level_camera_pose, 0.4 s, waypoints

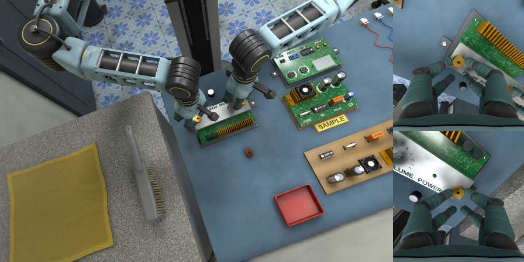R -100 607 266, -7 100 5, -61 0 -80, 17, tips 18 -17 130, 19 16 131, -19 11 129, -19 -11 129. L 40 606 315, -7 100 5, -60 0 -80, 20, tips 18 18 131, 19 -18 131, -19 -15 131, -19 16 131. Base. Camera 660, -14 93 33, 99 14 0
R475652317493600505439500420017t500500500i500500500m500500500r500500500 L510652329493600505440500420020t500500500i500500500m500500500r500500500 B500500500

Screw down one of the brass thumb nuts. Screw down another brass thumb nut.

R479652318500600509400500500001t500509497i500484493m500490496r500509496 L514652331500600508400500500000t500488495i500516493m500514493r500485494
